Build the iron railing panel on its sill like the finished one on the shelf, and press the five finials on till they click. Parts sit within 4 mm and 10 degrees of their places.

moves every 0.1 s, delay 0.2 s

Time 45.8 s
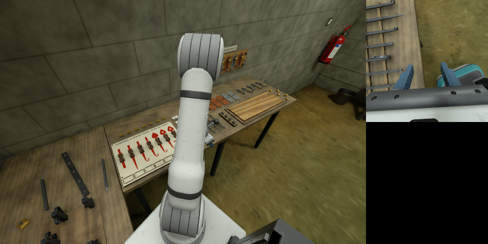C544 R535670375534591523551503414056e511530328

R434503485496474510500
R434502484495473510500
R435502483494472509500
R435500483494472508500
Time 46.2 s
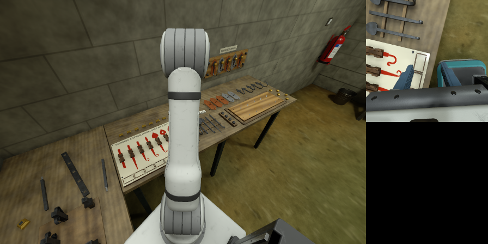C544 R506671369510596526578508438056e502527324

R435499482494472507500
R435499480493471506500
R436499480493471505500
R438498479493472504500
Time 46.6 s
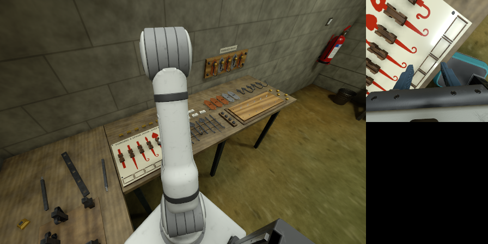C544 R479672361491598517595514474056e492526321

R438498479493473503500
R439498478493473502500
R439498477494474501500
R440499476495475500500
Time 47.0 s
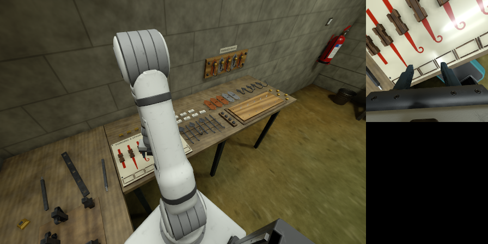C544 R456671352483598503598517508056e480527319

R440499475495477499500
R441499474495479499500
R441499474496480499500
R442499473497481498500
